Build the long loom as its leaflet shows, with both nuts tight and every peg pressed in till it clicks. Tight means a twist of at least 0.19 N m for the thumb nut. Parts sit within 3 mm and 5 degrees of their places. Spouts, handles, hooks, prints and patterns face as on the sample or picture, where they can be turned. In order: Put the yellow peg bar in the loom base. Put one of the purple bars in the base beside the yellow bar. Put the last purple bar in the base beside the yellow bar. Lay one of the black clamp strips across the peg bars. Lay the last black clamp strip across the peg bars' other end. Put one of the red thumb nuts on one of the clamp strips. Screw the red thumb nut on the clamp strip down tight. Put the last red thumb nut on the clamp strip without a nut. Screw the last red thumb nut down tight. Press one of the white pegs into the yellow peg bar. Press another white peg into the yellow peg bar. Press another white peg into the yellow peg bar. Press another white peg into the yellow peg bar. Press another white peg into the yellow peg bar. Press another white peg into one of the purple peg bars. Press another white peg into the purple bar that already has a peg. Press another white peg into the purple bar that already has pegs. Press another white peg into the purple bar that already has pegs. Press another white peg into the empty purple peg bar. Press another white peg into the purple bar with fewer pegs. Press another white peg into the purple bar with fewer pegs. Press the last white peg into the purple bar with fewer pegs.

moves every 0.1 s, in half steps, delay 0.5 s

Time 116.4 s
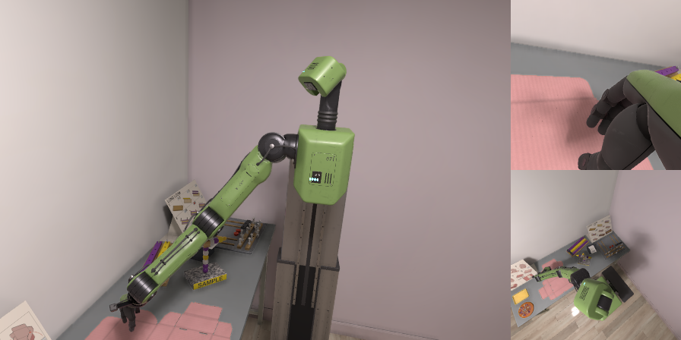C516 R407695466499600500441499581032t515524625i524570625m506571625r490540565e466617499

B491500500
B500500495
B501500486
B500500476
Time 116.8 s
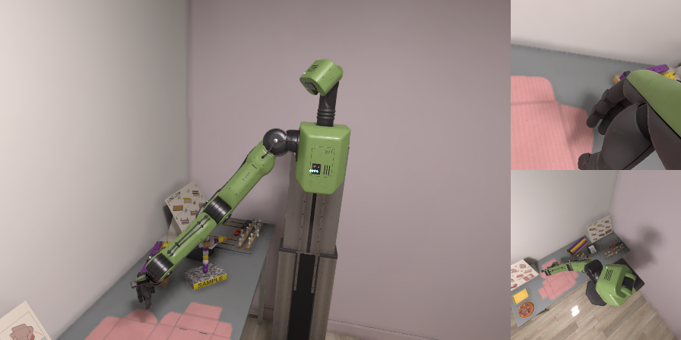C516 R411695490499600499441500581032t515524625i524570625m506571625r490540565e470617522

B499500467
R499498508 B498500459
R499500504500502500500 B497500451
B498500445
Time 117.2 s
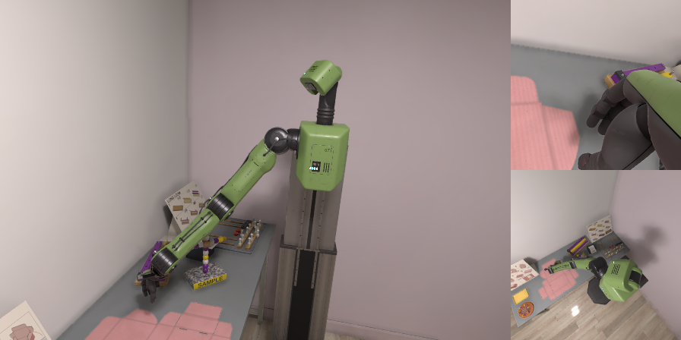C516 R412695496499600499441500581032t515524625i524570625m506571625r490540565e471617528

B498500439
R500500500 B498500433
B497500428
B497500425
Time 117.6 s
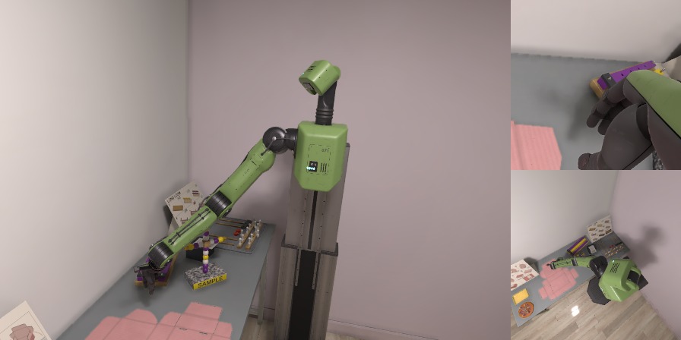C516 R407695512499600499449500586032t515524625i524570625m506571625r490540565e469617538

B497500422
B497500420
B497500419
B497500419
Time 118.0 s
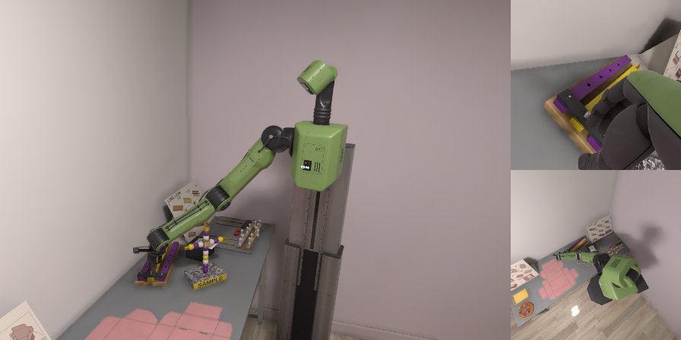C516 R402695543499600500466499594032t515524625i524570625m506571625r490540565e467617557

B497500422
B497500425
B497500427
B497500432
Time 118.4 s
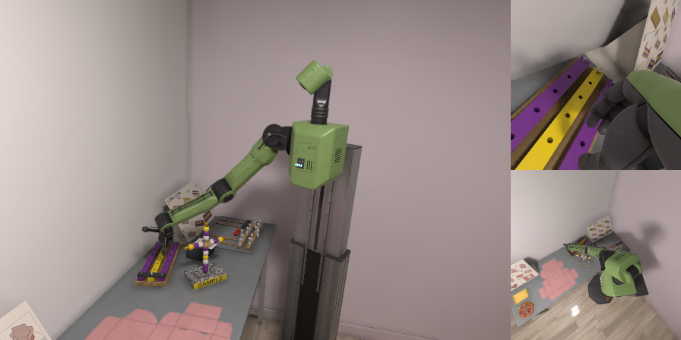C516 R403695584499600500489500599032t515524625i524570625m506571625r490540565e471617582

B497500437
B498500444
B498500451
B498500459
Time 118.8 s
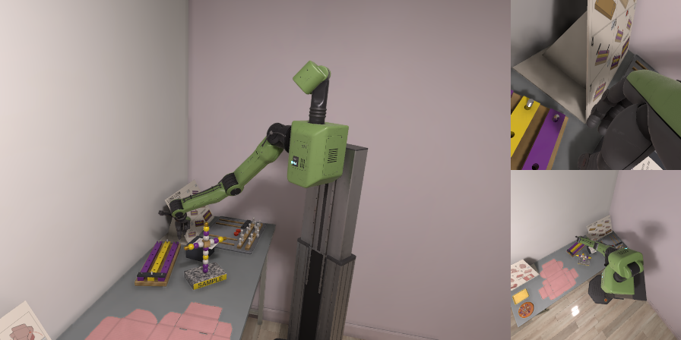C516 R415695624499600500514500599032t515524625i524570625m506571625r490540565e480617606

R500498497 B499500467
B499500476
B499500485
R499500498 B500500494
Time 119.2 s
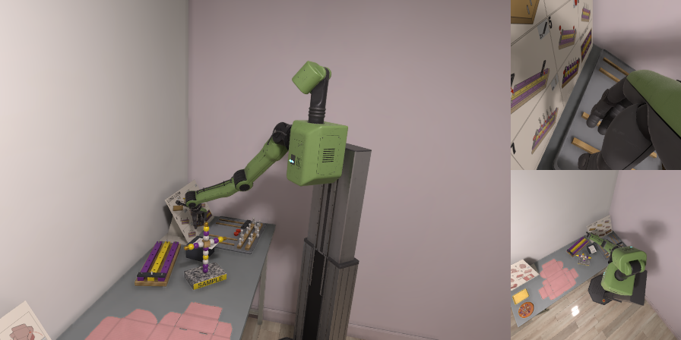C516 R432695653499600501533500595032t515524625i524570625m506571625r490540565e492617623

hold
hold
hold
hold
